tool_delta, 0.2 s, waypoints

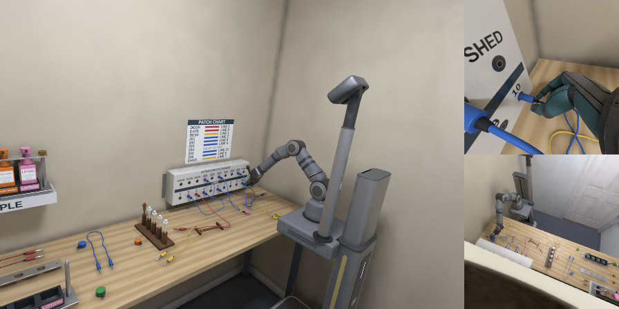R 176 674 1712, -61 68 40, 71 26 65, 6, tips 12 26 104, 13 52 105, 6 37 59. Base. Camera 777, 3 26 96, 99 -11 0

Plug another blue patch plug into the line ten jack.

R498497484500500500510t500494501i499508500m500500502 B500500500
